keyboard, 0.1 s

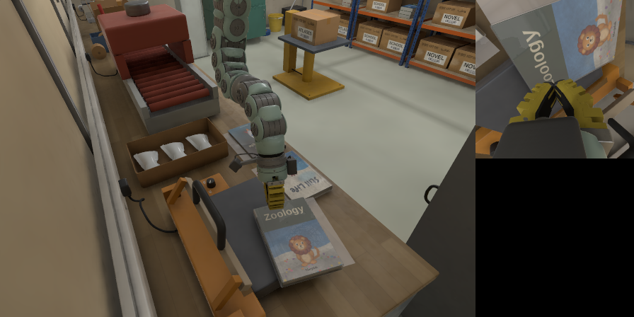R 55 512 438, 5 92 -40, 11 -40 -91, 0. Camera 630, -4 64 77, 100 7 0

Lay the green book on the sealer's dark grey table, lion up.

> f9 w1
